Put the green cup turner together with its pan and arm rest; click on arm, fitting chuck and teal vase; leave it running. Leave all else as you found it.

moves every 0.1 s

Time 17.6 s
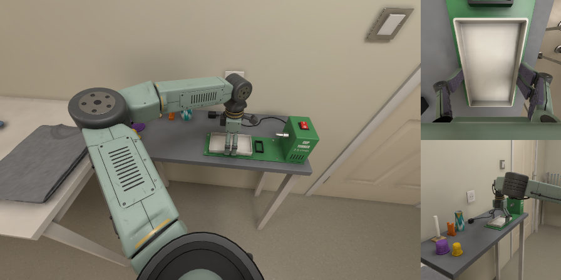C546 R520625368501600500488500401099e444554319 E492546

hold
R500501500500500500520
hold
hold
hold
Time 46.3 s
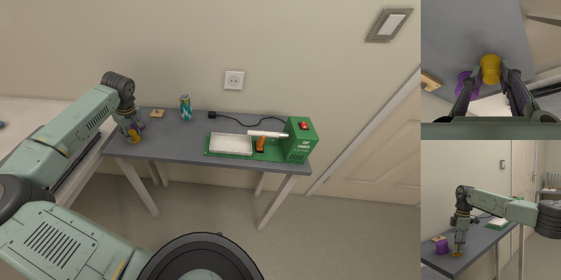C546 R417621378479597516439500421036e411572281 E492546

R500500500500500500463
hold
hold
hold
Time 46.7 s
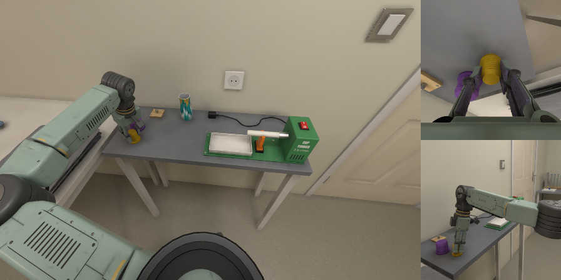C546 R417621378479597516439500421036e411572281 E492546

R501498500
R504490500500500499500
R510482499500499498500
R522483498499497492500
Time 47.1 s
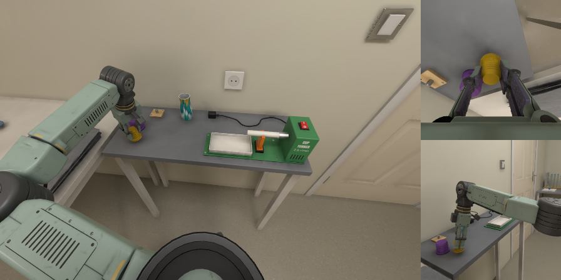C546 R420616378482597515440501420035e412570281 E492546

R534490497498496485500
R542495497497495480500
R549497496497494477500
R553498495496493476500
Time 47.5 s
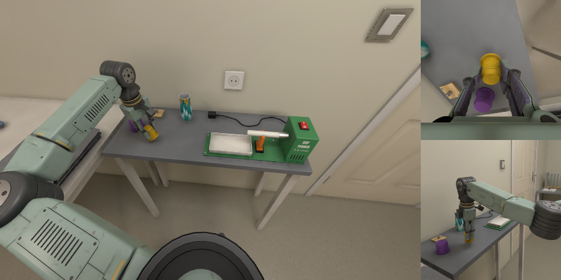C546 R436614377506599512448513416035e412574284 E492546

R555498495495493475500
R555498496494494475500
R555497496493494475500
R555497495492494476500
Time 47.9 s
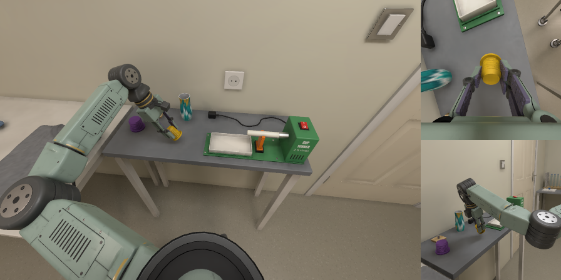C546 R460613374539592505463521410035e414583287 E492546

R555497495492494476500
R555497495491495475500
R556497495490495475500
R555497495489496476500
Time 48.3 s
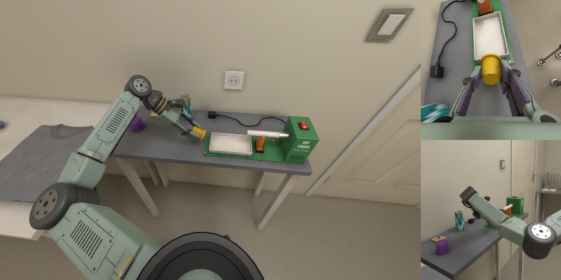C546 R487611372572570498479518404035e417595290 E492546

R555496495489497476500
R553496496489497477500
R552497496489497477500
R548497495489498480500
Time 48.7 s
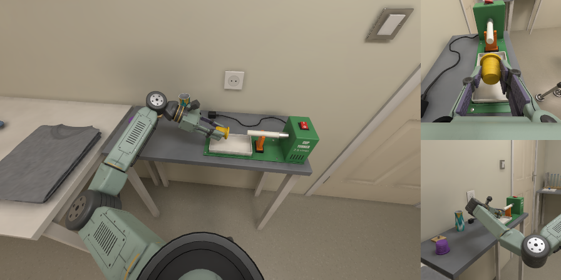C546 R509610370591541491488507401035e424610294 E492546

R542497496490499483500
R532498497494500488500
R525499497497500493500
R513500498
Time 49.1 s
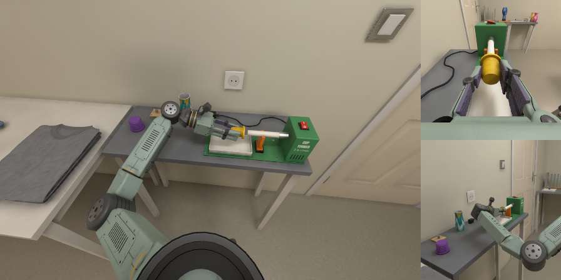C546 R522609368596526489488500401035e430620295 E492546

hold
hold
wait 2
R504500500
R507500500
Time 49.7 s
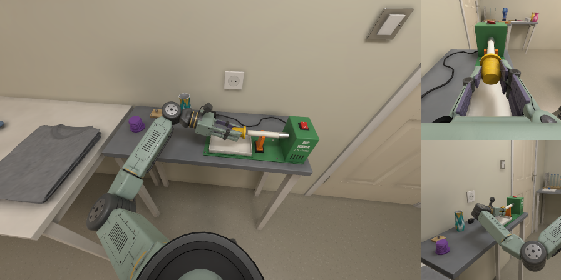C546 R522609368596526489488500401035e430620296 E492546

R509500499
R508500499
R510500498
R512500498
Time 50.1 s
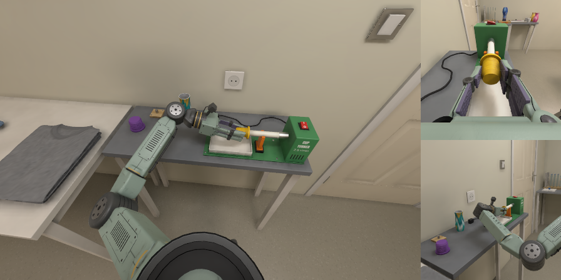C546 R527609368596526489488500401035e431620297 E492546

R513500499
R513500499
R512500498
R511500498
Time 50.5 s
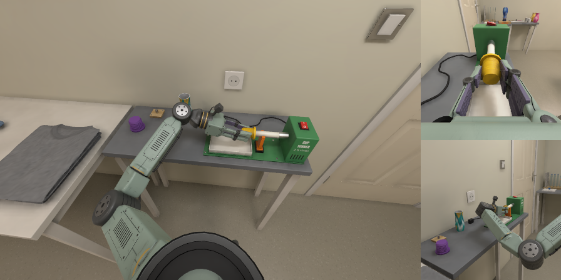C546 R532609367596526489488500401035e433621298 E492546

R510500499
R511500499
R515500498500500499500
R517500498
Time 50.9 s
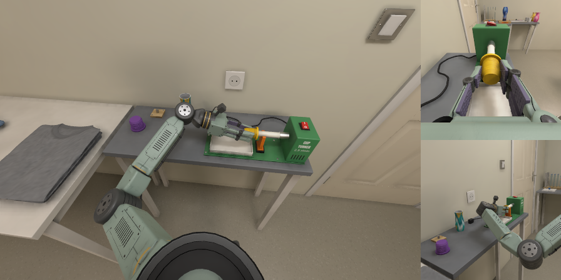C546 R534609367596527489488501401035e434620299 E492546

R518500497
hold
R513500498
R508500498
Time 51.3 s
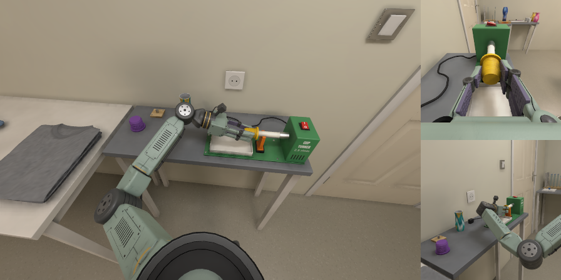C546 R534609367596527489488501401035e434620299 E492546

R505500499
R502500499500500500500
R501500499
R499500499
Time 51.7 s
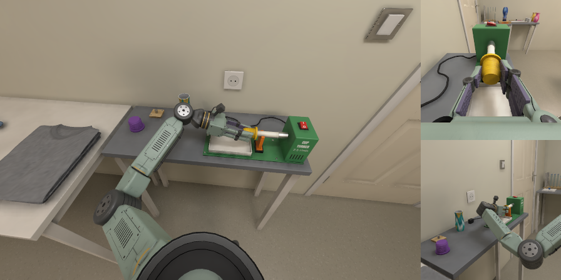C546 R533609367596527489489501401035e433621298 E492546

hold
hold
R499500500500500500540
R499500500500500500540
R499500500500500500540
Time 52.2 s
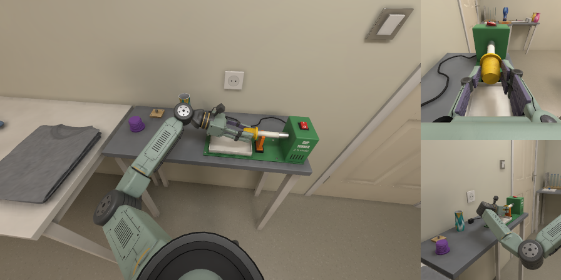C546 R533609367596526489489501401044e433621298 E492546

R499500500500500500540
R499500500500500500534
hold
hold
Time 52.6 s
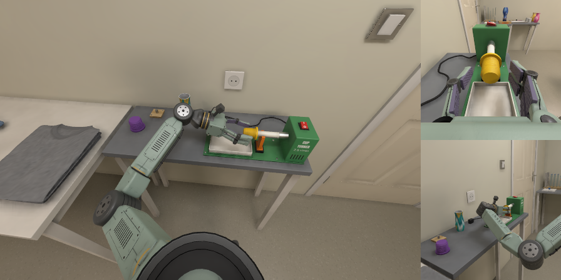C546 R533609367596526489489501401079e433621298 E492546

hold
hold
hold
R496496501
R489487501
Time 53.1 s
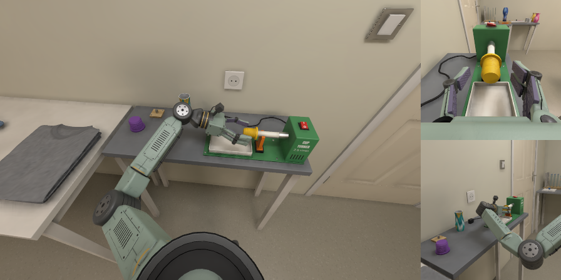C546 R532608367596526489489501401082e433621298 E492546

R476481504500499501500
R463479509500495501500
R454484514499491502500
R451497518499487502500
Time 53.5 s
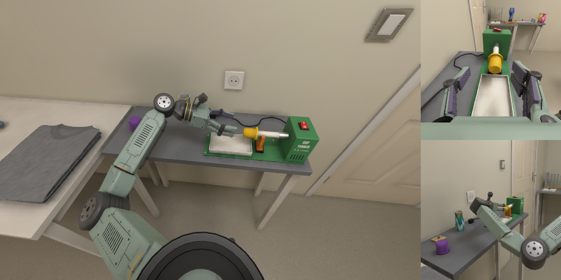C546 R515600372596529498498500400082e427615295 E492546

R450506522500485502500
R449509523500485503500
R450509523499485503500
R451509522499485502500e489495483
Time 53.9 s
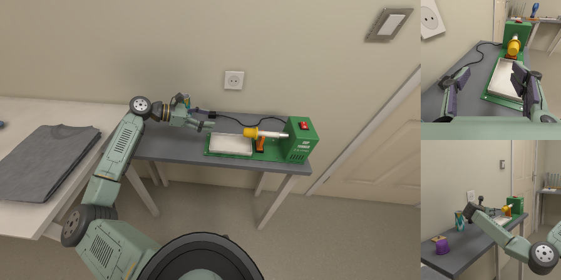C546 R494604382593532519521499402082e422615287 E492546

R449509523500484502500
R450509522500484502500
R451509521500485501500
R448509522500484501500
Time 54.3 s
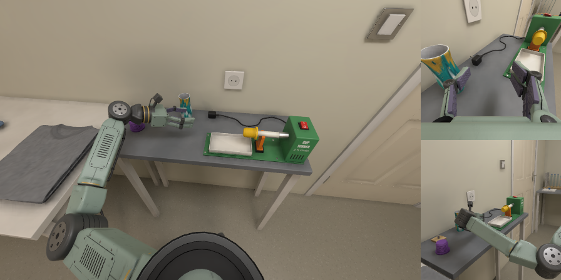C546 R472608391585533540542500409082e419613281 E492546

R450509523500484501500
R452510525500484501500
R466511525500487501500
R488512524500492501500
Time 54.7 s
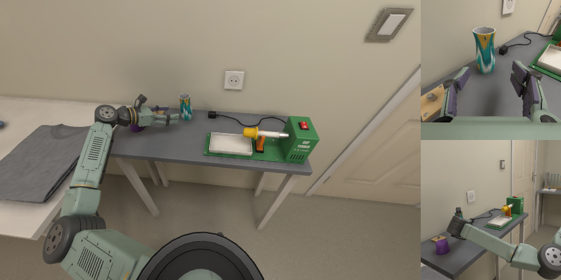C546 R455612402575534556560500420082e418613279 E492546

R504509518500496500500
hold
hold
hold
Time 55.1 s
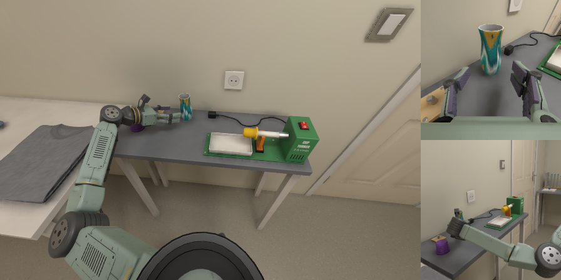C546 R456614405574534558561500421082e419613282 E492546

R501501500
hold
hold
R501500500
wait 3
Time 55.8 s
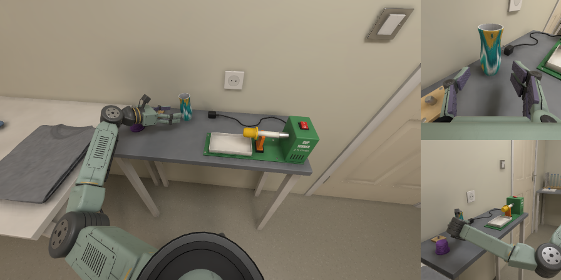C546 R456614405574534558561500421082e419613282 E492546

R508504507500500500508
R517508513
R523511518
R523511519
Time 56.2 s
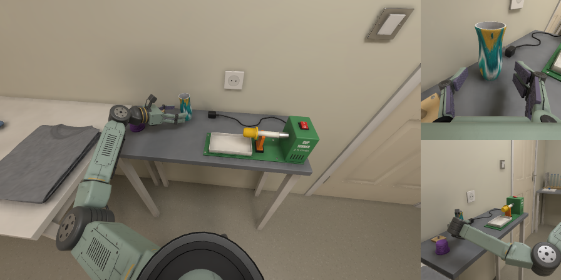C546 R462617410574534557561500421090e421614286 E492546

R520509516
R516507512
R510505508
R506503505
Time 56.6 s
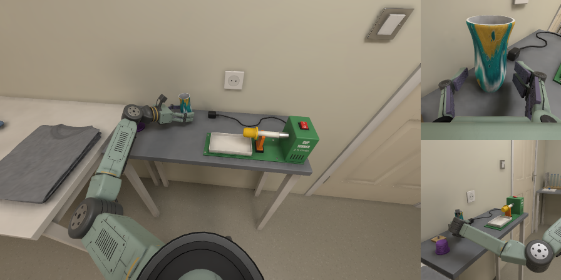C546 R469620415574534557561500421090e424615291 E492546

hold
hold
R499500500
hold
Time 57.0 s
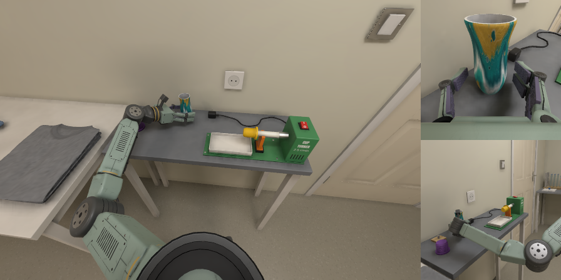C546 R470621416574534558561500421090e425615291 E492546

hold
hold
hold
R499499500
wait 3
R500500500500500500460
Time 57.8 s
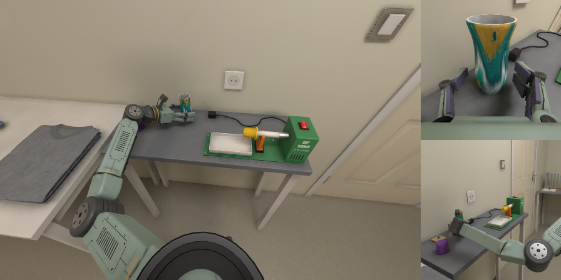C546 R470621416574534558561500421090e425615291 E492546

R500500500500500500460
R500500500500500500460
R501500500500500500460
R501500500500500500460
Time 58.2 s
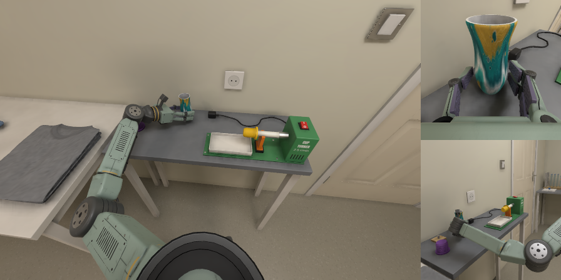C546 R470621416574534558561500421067e425615291 E492546

R500500500500500500460
R499500500500500500460
R500500500500500500490
R500500500500500500490
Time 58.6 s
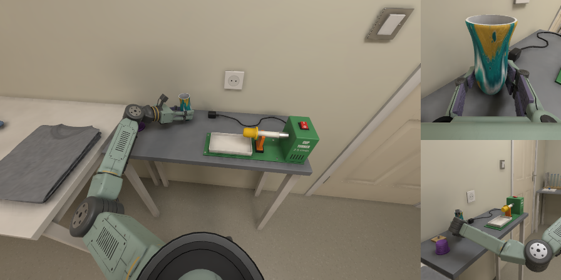C546 R470621416574534558561500421056e425615291 E492546

R500500500500500500490
hold
hold
R501495498
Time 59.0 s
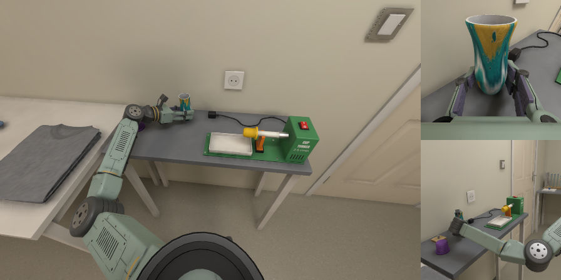C546 R470620416574534558561500421055e425615291 E492546

R503486496500500501500
R505482493500500505500
R508485489500501512500
R511490485499501518500
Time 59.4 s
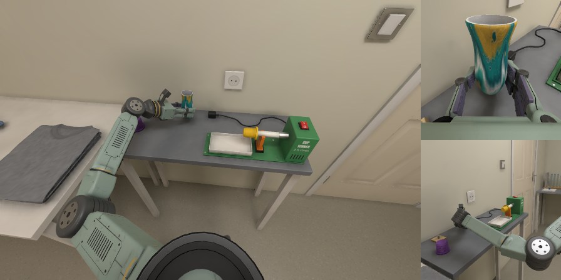C546 R473614412570543557561508421055e421609290 E492546

R513495481498502521500
R515497478497503523500
R517498476496504526500
R518497474495505527500
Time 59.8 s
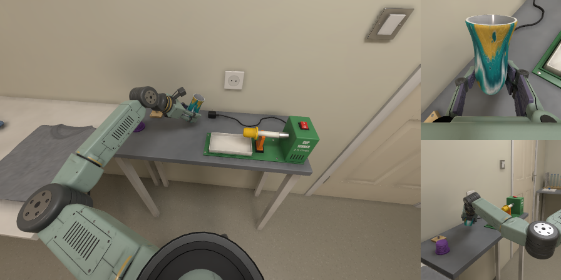C546 R479613403552568552551525418055e415593288 E492546

R519497473494507528500
R518497473493508528500
R518497474492508527500
R517496475491508526500
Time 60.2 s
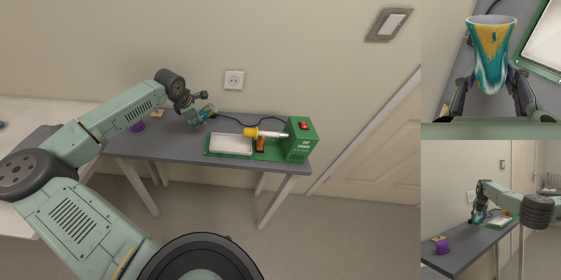C546 R487612391524589540529533410055e417570293 E492546

R518496474490509525500
R518496474489509524500
R519496474487510524500
R519495475486510523500e536473531
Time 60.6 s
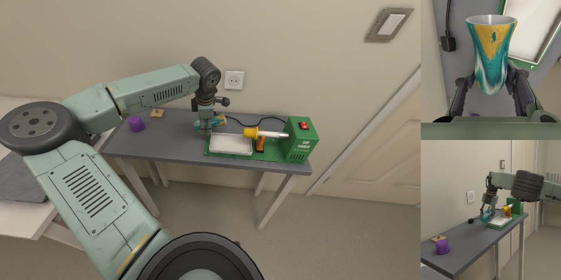C546 R495611380494597523505523403055e429552304 E492546

R518496477486509521500e535488532
R517497480487508518500e534494530
R517498484487507516500
R518498488490505512500
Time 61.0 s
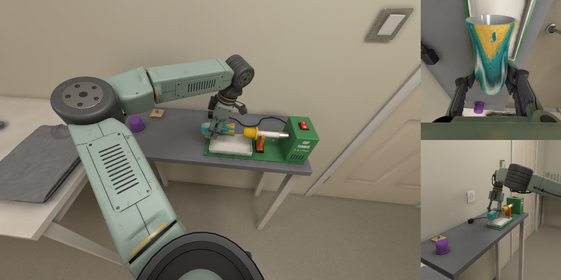C546 R502609372470595507490504401055e444547316 E492546

R518499493494503507500
R514499496
R507500498
hold
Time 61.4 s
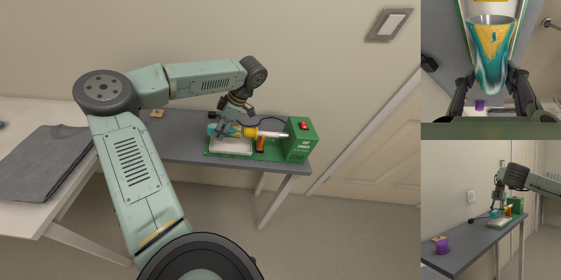C546 R507609370466594505488500401055e451546320 E492546

R500500500499500500500
hold
hold
R505499499
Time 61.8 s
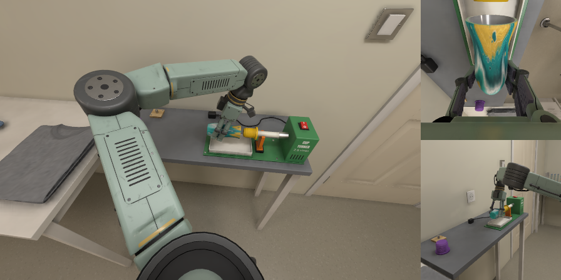C546 R507609370466594504488499401055e451546321 E492546

R511499498500500499500
R513499498
R512500499
R512500499
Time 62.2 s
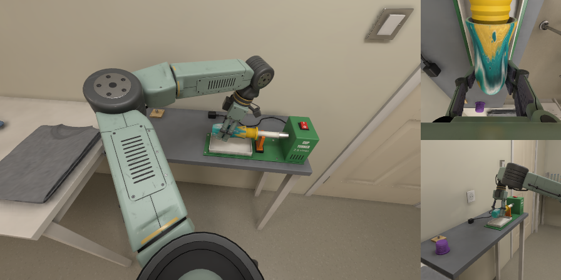C546 R512609369466594504488500401055e454546322 E492546

R514500498
R514499498
R515499499
R515499498
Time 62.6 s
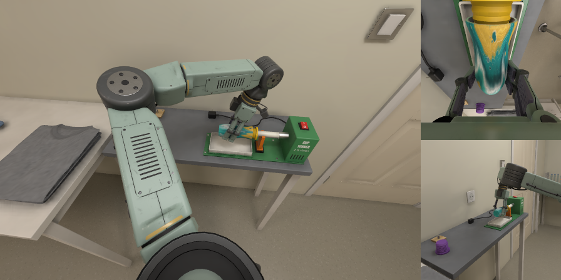C546 R518609369466594503488499401055e458546325 E492546

R514499498
R513499498500501499500
R512499498500501498500
R516499497500501497500
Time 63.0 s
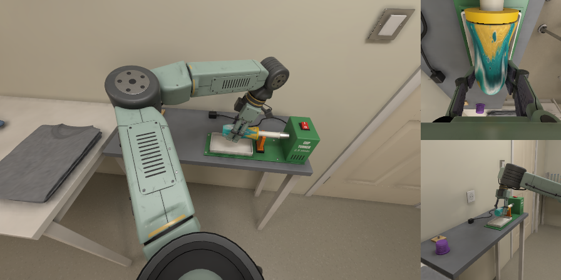C546 R522610368466594504489500401055e462546326 E492546

R519499497500501496500
R519499497
R519498497
hold
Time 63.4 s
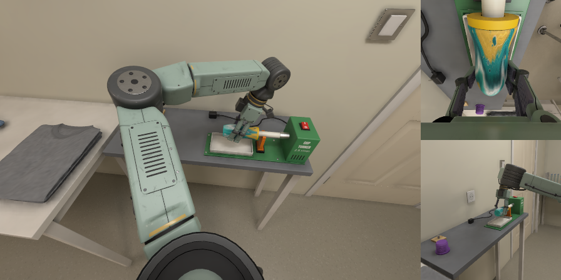C546 R523610368466594504489500401055e463547327 E492546

hold
hold
hold
R513498497
R508498498500501498500
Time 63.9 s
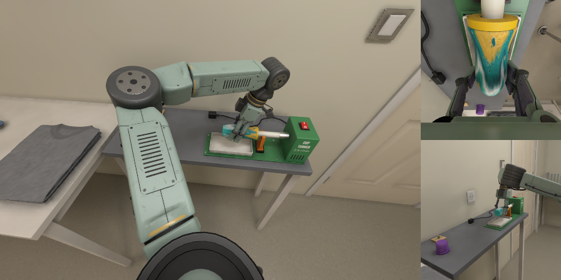C546 R522610368467594504489500401055e462547327 E492546

R504498498500501500500
R501498499
R500498499
R498498499
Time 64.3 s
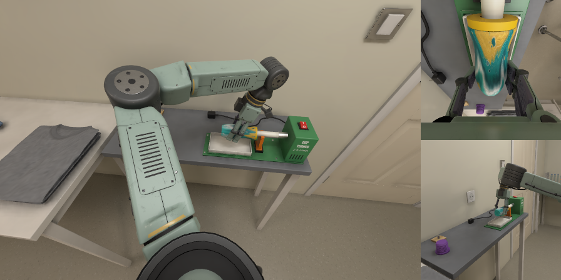C546 R521610368466594504489500401055e461546326 E492546

hold
hold
R498499499500501500525
hold
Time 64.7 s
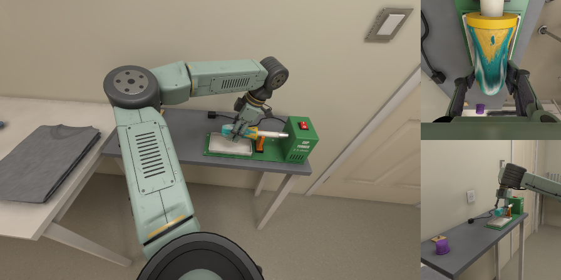C546 R521609368466594504489500401057e461546326 E492546

hold
hold
hold
hold
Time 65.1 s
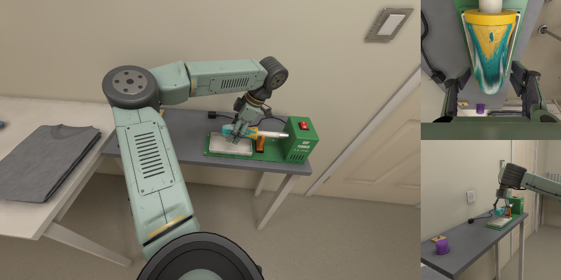C546 R521609368467594504488500401080e460546326 E492546

R502494500
R505485500
R506476501500503500500
R504472505500507500500
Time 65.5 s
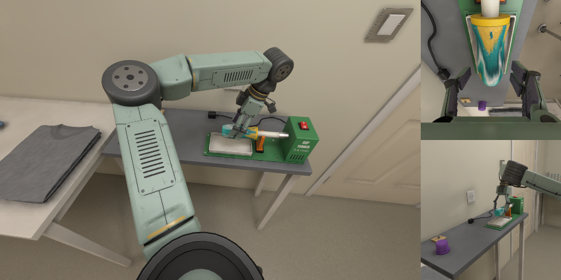C546 R523602369467594505485500401080e462544326 E492546

R500474510501512499500
R494481514502517498500
R489487518503521498500
R485490521503525499500
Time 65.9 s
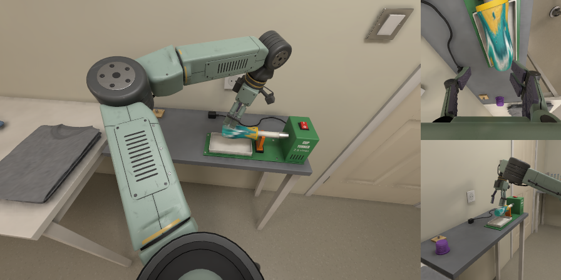C546 R520594375472595516459504409080e459541323 E492546

R483493523503527500500
R482498525504528501500
R482503525505528502500
R481508525506529503500
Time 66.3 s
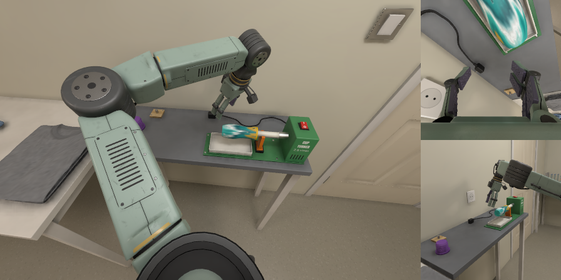C546 R512594386480593532425507434080e449544318 E492546

R482513524507529504500
R484516522507528504500
R486518521507527505500
R488518519508525506500
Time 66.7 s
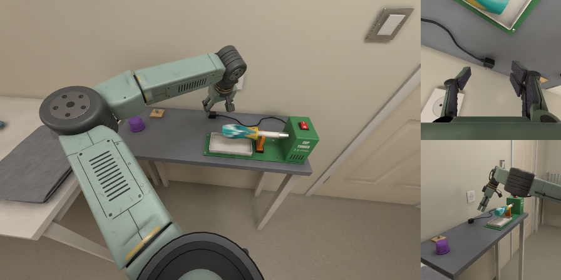C546 R505601396491588548405506470080e439550314 E492546

R490517517508522506500
R493515515507519506500
R495515513505514505500
R497516512503508503500
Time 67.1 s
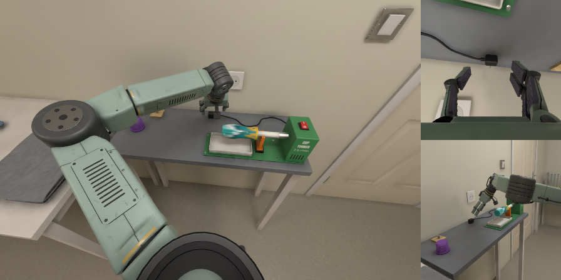C546 R503607402497582557400500495080e434556311 E492546

R498513509
R499506505
R500501501
hold
